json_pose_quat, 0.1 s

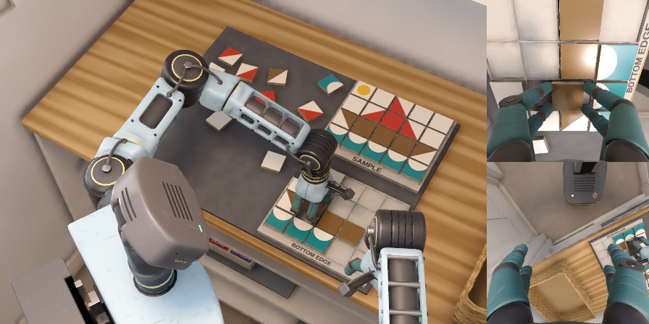R 372 -175 335, 0 0 -100, 0 100 0, 112, tips 19 -66 131, 19 66 131, -19 66 131, -19 -66 131. L 471 168 42, 0 0 -100, -88 -48 0, 42, tips 18 29 130, 19 -29 131, -19 -29 131, -19 29 131. Base. Camera -41 -523 1509, 25 50 -83, 87 -50 -4
{"right": {"position": [0.372, -0.175, 0.335], "rotation": [0.001, 0.000, -1.000, 0.000], "gripper": 0.112, "thumb": [0.019, -0.066, 0.131], "index": [0.019, 0.066, 0.131], "middle": [-0.019, 0.066, 0.131], "ring": [-0.019, -0.066, 0.131]}, "left": {"position": [0.471, 0.168, 0.042], "rotation": [0.001, 0.861, -0.509, 0.001], "gripper": 0.042, "thumb": [0.018, 0.029, 0.130], "index": [0.019, -0.029, 0.131], "middle": [-0.019, -0.029, 0.131], "ring": [-0.019, 0.029, 0.131]}, "base": [0.000, 0.000, 0.000]}

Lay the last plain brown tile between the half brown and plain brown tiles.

{"left": {"position": [0.471, 0.168, 0.041], "gripper": 0.044, "thumb": [0.018, 0.031, 0.130], "index": [0.019, -0.031, 0.131], "middle": [-0.019, -0.031, 0.131], "ring": [-0.019, 0.031, 0.131]}}
